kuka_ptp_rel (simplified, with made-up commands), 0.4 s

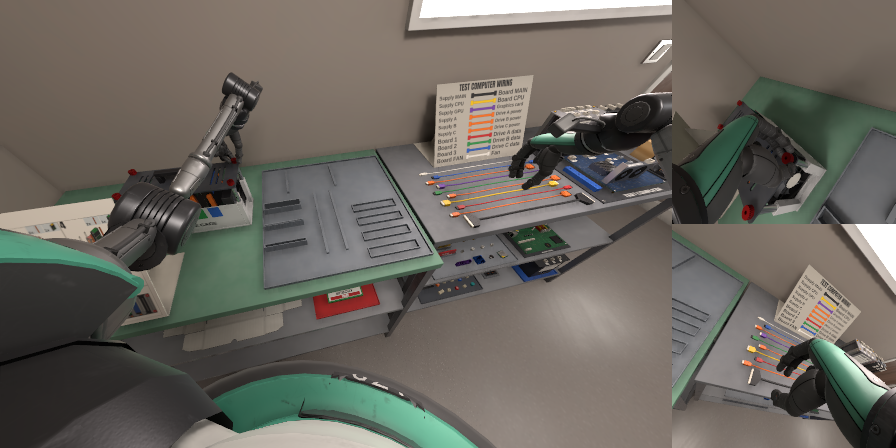R joints 51 38 -28 83 49 -79 3, 609 -275 236, 0 -1 -100, 96 27 -1, 28, tips 15 25 124, 24 68 125, 7 68 125, -10 40 66, -21 39 60. L joints 52 31 -18 62 -3 -106 83, 560 489 183, 1 0 -100, 9 -100 0, 13, tips 14 -31 125, 24 -57 126, 6 -59 126, -10 -40 66, -22 -39 59. Torso joints 368. Base. Head 17 49. Camera 85 22 572, 61 19 -77, 28 -96 -1

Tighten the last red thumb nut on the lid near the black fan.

R: PTP_REL {A1 -0.10, A2 0.12, A3 0.10, A4 0.09, A5 0.10, A6 0.02, A7 -0.04}
L: PTP_REL {A1 -8.81, A2 6.07, A3 1.85, A4 14.24, A5 7.50, A6 7.41, A7 -15.56}
L: GRIP(0.0)
L: SET_thumb({thumb_x 0.6, thumb_y -12.1, thumb_z -1.7})
L: SET_index({index_x -1.3, index_y 2.5, index_z -1.4})
L: SET_middle({middle_x -1.0, middle_y 3.2, middle_z -1.9})
L: SET_ring({ring_x -0.2, ring_y -0.3, ring_z -2.8})
L: SET_little({little_x 0.8, little_y -1.0, little_z -2.0})
